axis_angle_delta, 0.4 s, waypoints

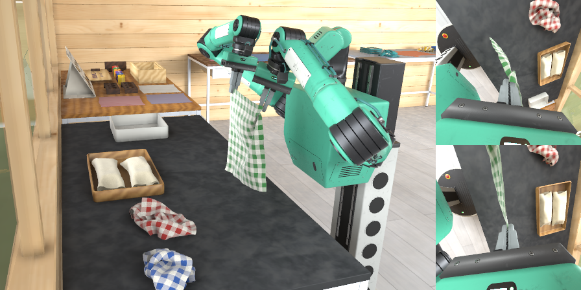R 371 -113 332, 19 0 -98, 98 1 19, 2. L 366 120 332, 15 -34 -93, 85 -43 30, 2. Base. Camera 896 1266 649, -31 -89 -33, -95 32 2

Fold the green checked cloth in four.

right position: -0.3 0.0 -0.7; rotation: 0.41 -0.91 -0.03 0.5; gripper: 0.0
left position: -0.3 0.1 -0.5; rotation: 0.22 -0.29 -0.93 18.0; gripper: 0.0
base: 0.0 0.0 0.0
